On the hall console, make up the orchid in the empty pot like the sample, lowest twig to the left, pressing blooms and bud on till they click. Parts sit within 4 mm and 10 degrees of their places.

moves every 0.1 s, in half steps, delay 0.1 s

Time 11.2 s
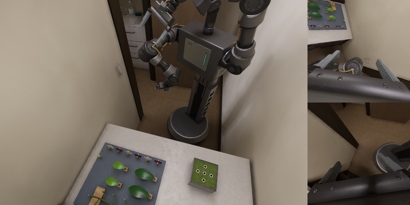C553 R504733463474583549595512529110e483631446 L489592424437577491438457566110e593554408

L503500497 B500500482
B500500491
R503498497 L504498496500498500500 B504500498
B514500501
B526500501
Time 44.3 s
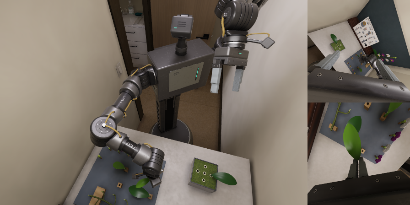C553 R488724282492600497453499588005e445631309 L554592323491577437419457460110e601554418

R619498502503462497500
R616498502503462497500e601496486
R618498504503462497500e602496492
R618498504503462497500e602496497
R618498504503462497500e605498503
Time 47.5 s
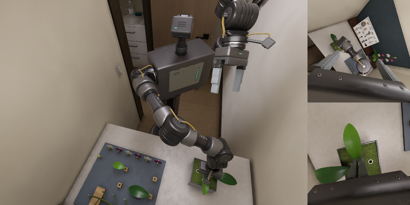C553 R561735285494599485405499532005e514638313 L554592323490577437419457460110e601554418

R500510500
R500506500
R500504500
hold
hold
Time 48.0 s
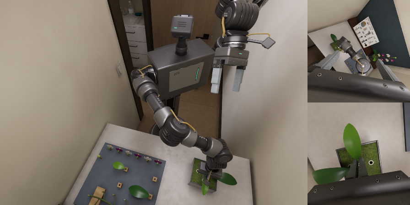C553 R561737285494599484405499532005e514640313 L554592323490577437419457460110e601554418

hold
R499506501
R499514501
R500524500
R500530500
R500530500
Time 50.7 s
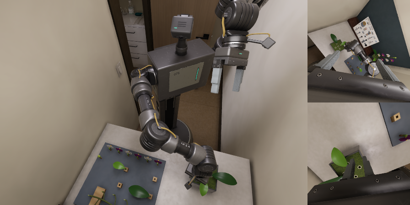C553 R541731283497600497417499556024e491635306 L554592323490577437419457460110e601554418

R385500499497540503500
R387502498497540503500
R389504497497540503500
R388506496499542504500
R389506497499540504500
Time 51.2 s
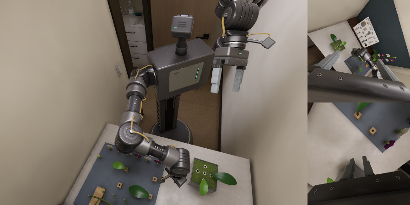C553 R512731283494600496441500581024e465635305 L554592323490577437419457460110e601554418

R389506497499540504500
R391506499497540506500
R391508502499540504500
R393510511499540504500
R395512524500538503500
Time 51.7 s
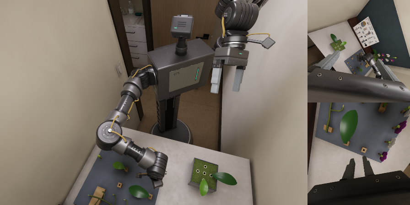C553 R483733282489599498476500597024e440638310 L554592323490577437419457460110e601554418

R399512538499538501500e414502539
R399514549499536501500
R400514558499536501500
R400514558500536500500
R405516555500534500500
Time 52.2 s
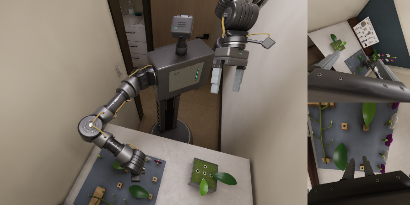C553 R460736291488599500505500600024e422639319 L554592323490577437419457460110e601554418

R415520550500530500500
R434526540501524501500
R455532529501518501500
R477536514
R490540505
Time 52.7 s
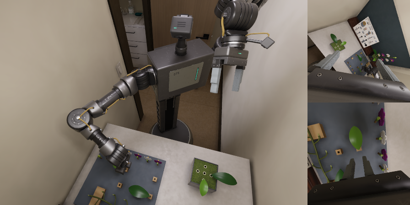C553 R441741302488599503528500596024e407643331 L554592324490577437419457460110e601554418

R500538500
R500536500
R500526500
R500516500
R500506500
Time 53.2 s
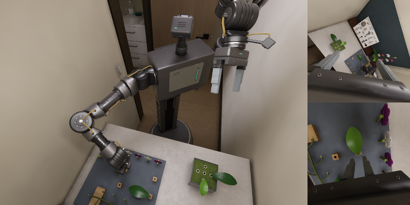C553 R439750303488599504529500596024e407647330 L554592323490577437419457460110e601554418

hold
hold
hold
hold
R500504500
R500512500
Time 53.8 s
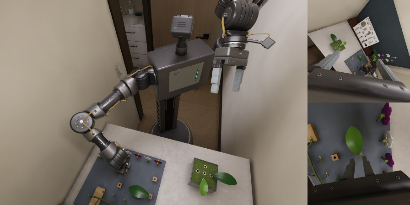C553 R439751303488599504529500596024e408648330 L554592323490577437419457460110e601554418

R499520501499502499500
R499522501
R499522501
R499522501
R499520501
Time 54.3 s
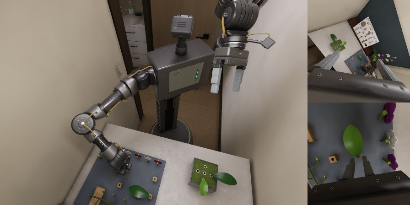C553 R439756303489599503530500595024e408650330 L554592323490577437419457460110e601554418

R499518501
R499514501
R499510499
hold
hold
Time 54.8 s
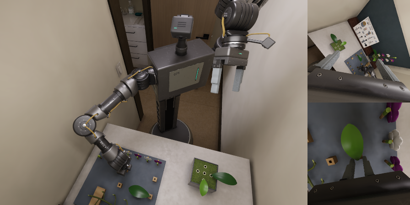C553 R438760303489599503530500595024e409652329 L554592323490577437419457460110e601554418

hold
R501498501500500500476
hold
hold
hold
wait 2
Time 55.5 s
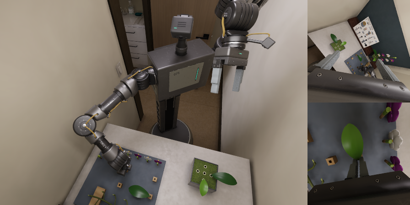C553 R439760303489599503530500595006e409652329 L554592323490577437419457460110e601554418

R500496500
R500490500
R500480500
R499470501
R499462501
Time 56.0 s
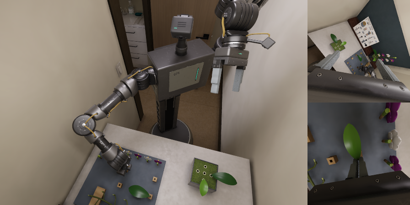C553 R439758303489599503530500595005e408651329 L554592323490577437419457460110e601554418

R501460501
R503466500
R500474500
R500484500
R500492500
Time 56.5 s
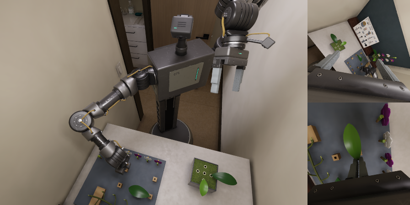C553 R438749303489599503530501595005e406647332 L554592323490577437419457460110e601554418

hold
hold
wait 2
R504490501500502500500
R511476499501506501500
R524456500502512504500
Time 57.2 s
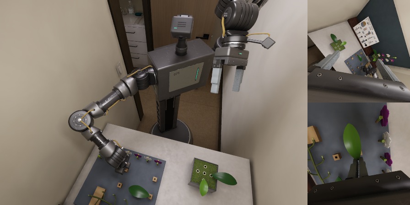C553 R439748303489599503530500595005e406647332 L554592323490577437419457460110e601554418

R537440498503516505500
R552432499503522505500e537464468
R566434498503528505500e552452458
R581446497503534505500e567448450
R589460497503536503500e571452451
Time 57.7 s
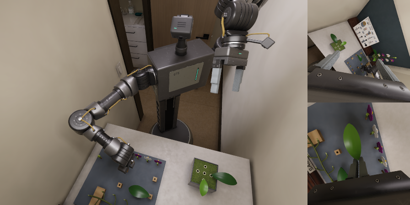C553 R449735303486599507545500589005e412640326 L554592323491577437419457460110e600554418

R595472496503538500500e577462453
R599476495501540499500e574470459
R602478495500540500500
R602480495499540499500
R605484497500540500500e580486467
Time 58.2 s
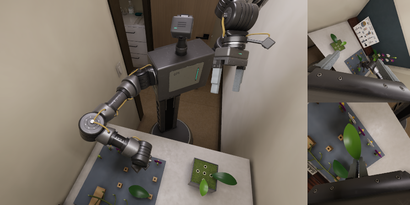C553 R472727302488599513571500570005e431631315 L554592323490577437419457460110e600554418

R606488499500540500500e585476471
R612492498500540500500e589484473
R615494498499540499500e585498477
R615496498499540499500
R613498497500540500500
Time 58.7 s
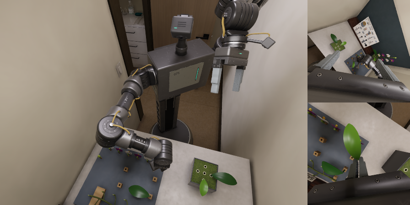C553 R502724301493599515592500539005e456629307 L554592323490577437419457460110e601554418

R616498497500540500500
R616498497500540500500
R615498498499540499500
R615498498499540499500
R615498498499540499500
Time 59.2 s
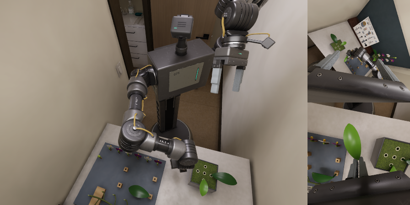C553 R530724301499599517600500505005e478633305 L554592323491577437419457460110e600554418

R615498498499538499500
R610500497500536500500e593512513
R603502496500532500500e593510519
R586508497499526499500e575512519
R568516499499518499500
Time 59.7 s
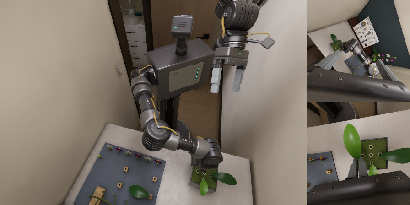C553 R555723300504599517597500477005e497635307 L554592323491577437419457460110e601554418

R545520500
R528522498
R514524499
R508524500
R503522500
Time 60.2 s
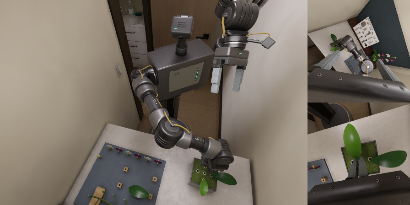C553 R566728300505599516595500469005e508640311 L554592323490577437419457460110e600554418

R500518500
R499512501500502500500
R499508501
hold
hold
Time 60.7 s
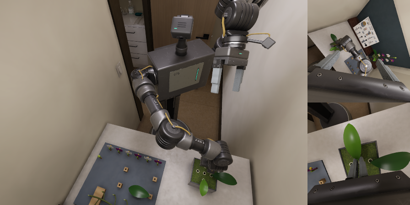C553 R566732300506599516595500469005e509643311 L554592323490577437419457460110e600554418

hold
R500500500
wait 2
R500502500
R501504499
R501506499
R503508500
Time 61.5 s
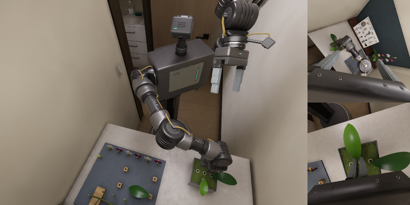C553 R566733300506599516595500469005e509643311 L554592323490577437419457460110e600554418

R503510500501500501500
R500510500
R500512500
R500512500
R501510501
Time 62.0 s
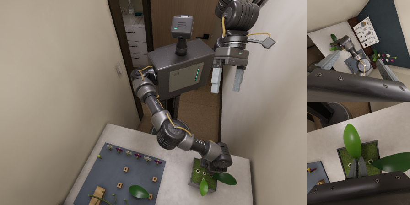C553 R567736300505599516595500469005e510645311 L554592323490577437419457460110e600554418

R500506500
hold
hold
R499500501
hold
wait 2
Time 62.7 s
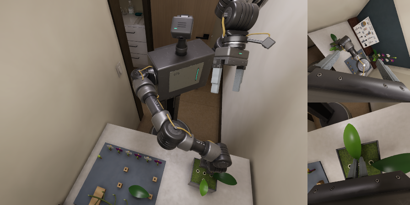C553 R567737300505599516595500469005e510646311 L554592323490577437419457460110e600554418

R500506500
R500514500
R500524500
R500530500
R500530500
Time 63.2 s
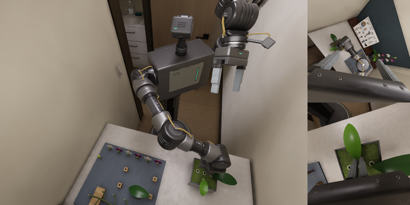C553 R567741300505599516595500469005e511649312 L554592323490577437419457460110e600554418

R500526500
R500518500
R500512500
hold
R500502500500500500519
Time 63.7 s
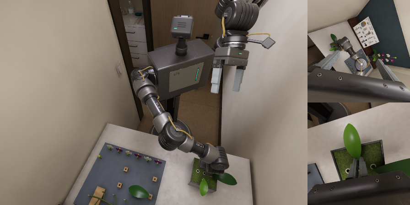C553 R567745300505599516595500469005e512652312 L554592323490577437419457460110e600554418

hold
hold
hold
R500498500
R500492500
R500486500
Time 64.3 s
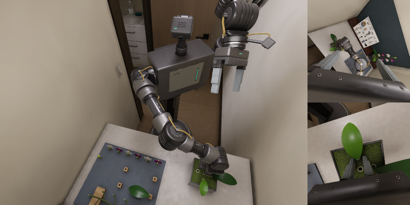C553 R567746300505599516595500469024e512652312 L554592323490577437419457460110e600554418

R496472502500498500500
R490458502500494500500
R476446500500488500500
R460444499500482500500
R438452501500474500500
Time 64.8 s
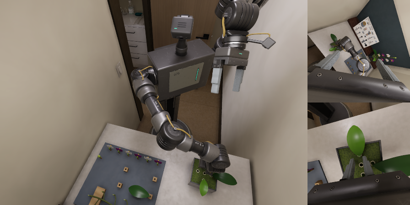C553 R565738300504599516596500472024e509646311 L555592323490577437419457460110e600554418

R419466503500466500500
R404484502500462500500e421466480
R398494503500462500500
R395500503501462501500
R395500503501460501500
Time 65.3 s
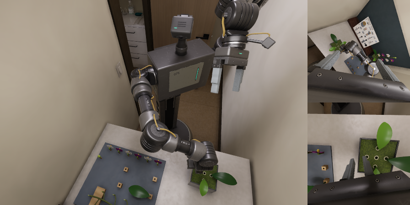C553 R545731300500599516600500500024e491637306 L554592323490577437419457460110e601554418

R395500503501460501500
R397500504500460500500
R397502504500462500500
R394504504501460501500e428482505
R397506504501460501500
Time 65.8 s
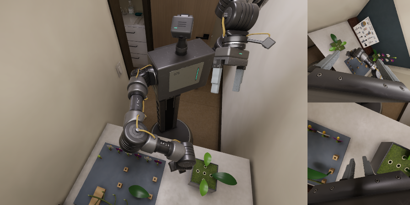C553 R519731301495599515594500533024e471633304 L554592323490577437419457460110e601554418

R400506504501460501500
R401506503500462500500
R404506497500462500500
R417508482500462500500
R434510462500460500500e461512508
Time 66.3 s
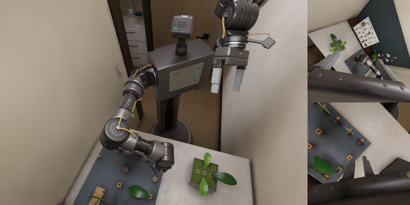C553 R492733301489599513576500565024e450630308 L554592323490577437419457460110e600554418

R457512434499460499500
R474516412497460497500
R489516396497462497500e528520490
R491518393497462497500e535526488
R495518398497464497500e538532488
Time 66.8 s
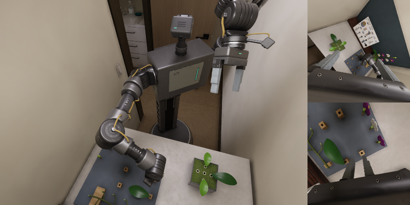C553 R483736281487599508550500587024e452635307 L554592323490577437419457460110e601554418

R495522410497466497500e538538488
R498526434497474497500
R499532456499484499500
R500538479
R501540490e513536498
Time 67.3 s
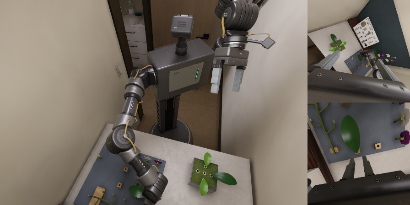C553 R482743264488599504530500595024e460643305 L554592323490577437419457460110e601554418

R501538499e500538500 Le499502501
R500534500e500536503
R499522501e501518501
R499516501
R501506501
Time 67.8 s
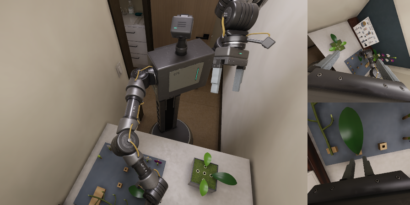C553 R482750264488599504530500595024e461650305 L554592323490577437419457460110e600554418

hold
hold
hold
hold
R499504499
R499510499
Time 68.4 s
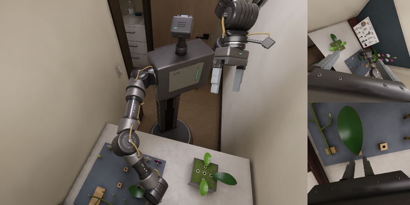C553 R482751264488599504530500595024e461650305 L554592323490577437419457460110e600554418

R499520501
R499524501499500499500
R497526500
R497522500
R497520500
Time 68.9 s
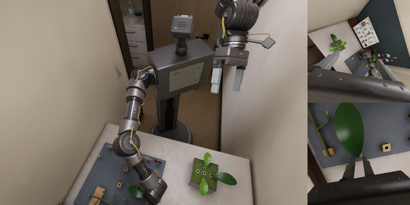C553 R481757264489599503530500595024e462654305 L554592323490577437419457460110e600554418

R499518501
R499514501
R500510500
hold
hold
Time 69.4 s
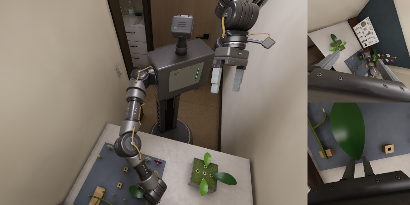C553 R481760264489599503530500595024e462656305 L554592323490577437419457460110e600554418

hold
R501500501500500500476
hold
hold
hold
hold
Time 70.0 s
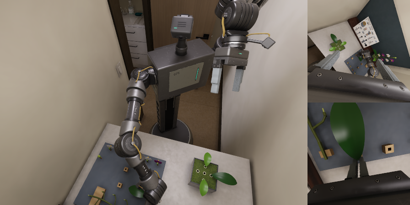C553 R481760264489599503530500595006e462657305 L554592323490577437419457460110e600554418

hold
R500496500
R500490500
R500478500
R500468500
R500462500
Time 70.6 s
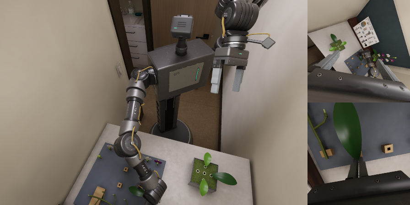C553 R481757264489599503530500595005e461654305 L554592323490577437419457460110e600554418

R499460501
R500464500
R500474500
R500484500
R500492500
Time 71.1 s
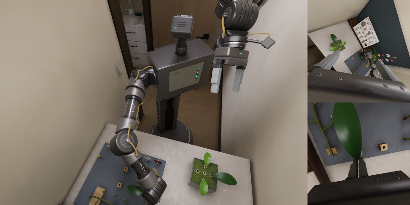C553 R481749264489599503530500595005e459649305 L554592323490577437419457460110e600554418

hold
hold
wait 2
R504488504
R509474505501498501500
R520450507502498504500
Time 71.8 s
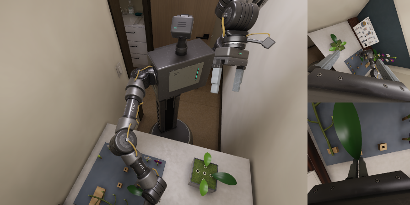C553 R482748264489599503530500595005e459647305 L554592323490577437419457460110e600554418

R530432511503498505500
R549422520
R565426529503500503500
R581438535e550452499
R594450539501502501500e562456499
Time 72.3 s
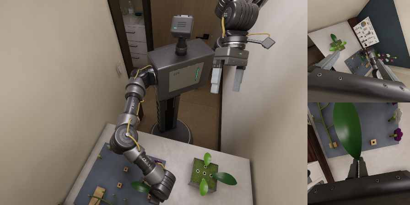C553 R490733268486599504529500596005e463638305 L554592323490577437419457460110e600554418

R601464543e571460502
R607474545e577468504
R609484547e581480506
R610490545
R609496547500502500500e584498511
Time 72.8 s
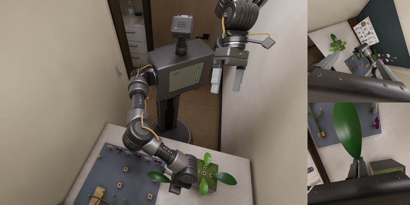C553 R516724278485599505530500596005e480629305 L554592323491577437419457460110e600554418

R609498547e592492518
R610496545e595492523
R606498544
R597504541
R584510535
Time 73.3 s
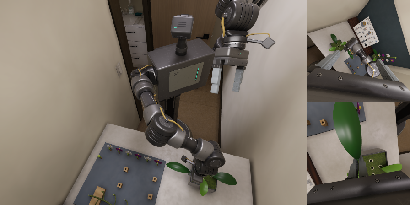C553 R545723290485599505531500595005e506629311 L554592323490577437419457460110e600554418

R561516525
R541524518
R519528509
R509526502
R503524500
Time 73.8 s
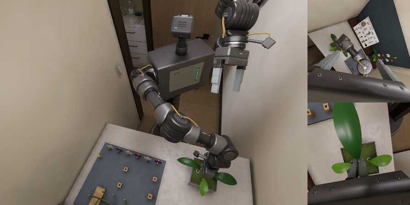C553 R556728295485599505531500595005e515634314 L555592324490577437419457460110e600554418

R501520501
R500514500
R500508500
hold
R499502501
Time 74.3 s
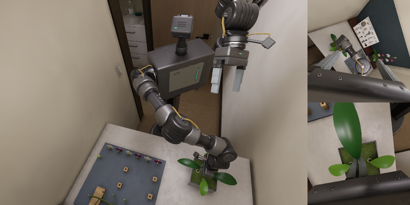C553 R557732295485599505530500595005e516637315 L554592323490577437419457460110e601554418

hold
hold
hold
R500500500500502500500
R499504499
R499506499
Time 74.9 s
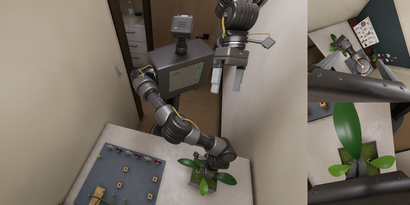C553 R557733295485599505531500595005e516637314 L554592323490577437419457460110e601554418

R499510499
R500510500
R500512500
R500512500500502500500
R500512500
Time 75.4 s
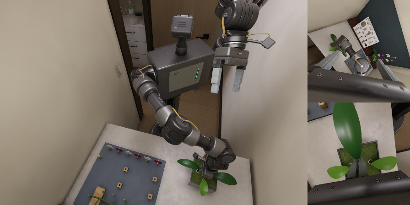C553 R557736295485599506532499595005e517639314 L554592323490577437419457460110e601554418

R500510500
R500506500
R500504500
hold
hold
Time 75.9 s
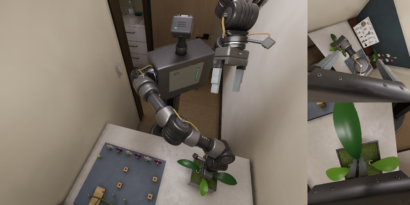C553 R557737295485599506532499595005e517641315 L554592323490577437419457460110e601554418

hold
R500506500
R500514500
R500524500
R500528500
R499528501
